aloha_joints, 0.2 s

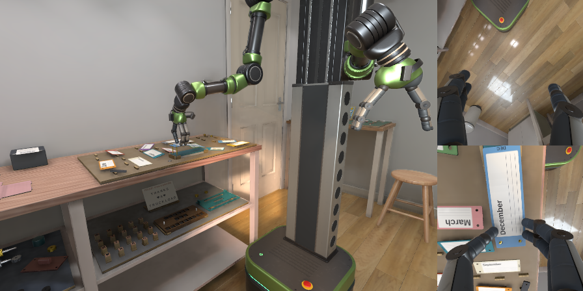R joints 11 4 79 -40 -77 -94, 473 -370 87, 0 0 -100, 0 100 0, 39, tips 0 -29 146, 12 27 147, -12 27 147. L joints 22 -12 117 -42 -110 -90, 321 391 215, 0 0 -100, -58 82 0, 126, tips 0 75 145, 12 -74 147, -12 -74 147. Torso joints 839. Base. Camera 988 534 295, -62 -75 -22, -77 64 -3
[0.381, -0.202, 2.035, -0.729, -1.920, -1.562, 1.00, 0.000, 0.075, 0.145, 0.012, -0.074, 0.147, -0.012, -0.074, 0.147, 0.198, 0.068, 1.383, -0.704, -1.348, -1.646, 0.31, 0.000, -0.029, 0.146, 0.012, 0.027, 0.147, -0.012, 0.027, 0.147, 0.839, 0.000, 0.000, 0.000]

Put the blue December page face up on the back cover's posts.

[0.380, -0.201, 2.034, -0.729, -1.920, -1.562, 1.00, 0.000, 0.075, 0.145, 0.012, -0.074, 0.147, -0.012, -0.074, 0.147, 0.197, 0.076, 1.338, -0.710, -1.320, -1.621, 0.16, 0.000, -0.016, 0.143, 0.012, 0.018, 0.145, -0.012, 0.018, 0.145, 0.839, 0.000, 0.000, 0.000]
